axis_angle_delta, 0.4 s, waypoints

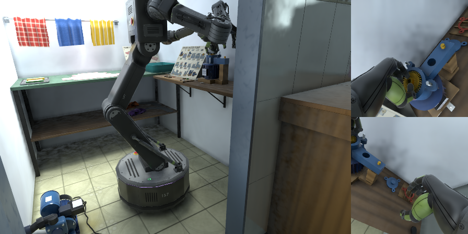R 473 -184 1019, 0 1 -100, 99 14 0, 56, tips 15 11 124, 21 82 126, 4 83 126, -13 83 122, -28 85 109. L 533 108 959, -1 1 -100, -98 20 1, 6, tips 17 -32 107, 18 -60 108, 6 -45 62, -10 -43 56, -22 -41 51. Base. Camera -329 -1296 1027, 35 88 -32, 93 -38 -3

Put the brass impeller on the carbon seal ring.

right position: 0.0 0.0 0.0; gripper: 5.6; thumb: 0.0 0.0 0.0; index: 0.0 0.0 0.0; middle: 0.0 0.0 0.0; ring: 0.0 0.0 0.0; little: 0.0 0.1 0.1
left position: 0.0 0.0 -0.5; rotation: -0.58 -0.81 0.06 0.4; gripper: 0.0; thumb: 0.0 -1.0 -0.5; index: 0.2 1.3 -0.7; middle: 0.0 0.0 0.0; ring: 0.0 0.0 0.0; little: 0.1 0.1 0.1
base: 0.0 0.0 0.0
